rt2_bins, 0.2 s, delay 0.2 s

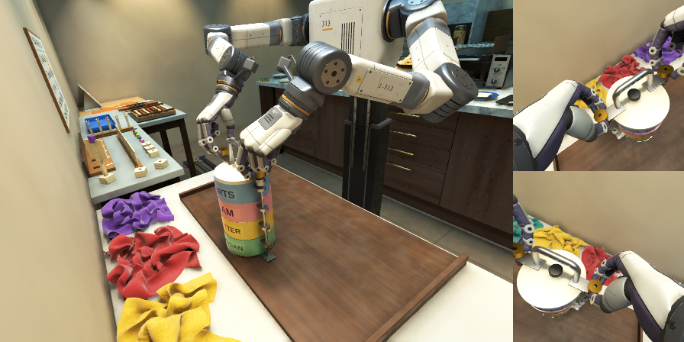R 664 13 250, 5 27 -96, 98 -18 0, 19, tips 14 29 124, 24 64 125, 6 63 125, -10 40 61, -21 40 55. L 693 179 252, -10 -25 -96, -93 36 0, 19, tips 16 -30 124, 24 -63 125, 6 -65 125, -10 -40 60, -21 -40 54. Base. Camera 1019 557 488, -58 -69 -43, -73 68 -10

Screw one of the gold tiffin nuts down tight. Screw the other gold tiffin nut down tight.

0 128 128 128 129 127 93 243 129 129 127 128 128 128 128 128 128 128 129 127 128 128 127 128 127 128 129 128 87 244 128 128 128 128 128 128 128 128 128 128 128 128 128 128 128 128 128 128
